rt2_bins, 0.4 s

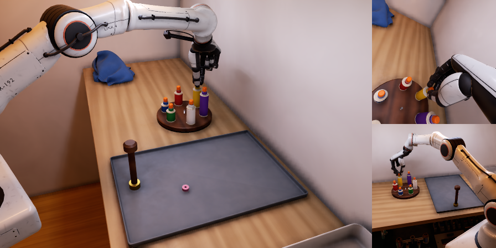R 879 70 136, -1 -1 -100, 80 60 -2, 4, tips 21 54 176, 34 80 178, 9 78 178, -14 61 79, -31 59 72. Base. Camera 112 -676 603, 58 62 -53, 73 -68 1

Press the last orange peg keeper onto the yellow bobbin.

0 128 128 118 128 128 128 255 129 139 123 127 123 125 128 123 125 127 128 128 128 128 128 128 128 128
